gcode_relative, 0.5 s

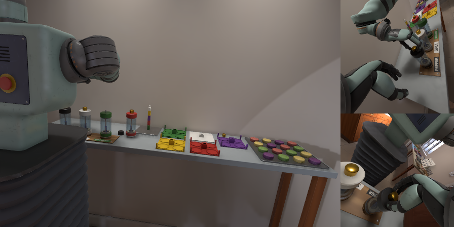R 380 116 1006, 0 0 -100, -98 22 0, 27, tips 13 19 105, 21 59 105, 6 59 106. L 369 261 1047, 0 0 -100, -77 64 0, 33, tips 13 -17 104, 20 -62 105, 6 -62 105. Base. Camera -521 -509 1244, 97 9 -24, 11 -99 8

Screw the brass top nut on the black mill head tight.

T1 G91 G1 X-1.0 Y0.1 Z-0.7 A-0.2 B-0.1 C0.1 S2.3
T1 M100 (thumb) 0.1 5.6 0.0
T1 M100 (index) -0.3 -4.0 0.2
T1 M100 (middle) 0.0 -5.3 -0.7
T2 G91 G1 X0.0 Y0.0 Z0.0 A0.0 B0.0 C0.0 S32.3
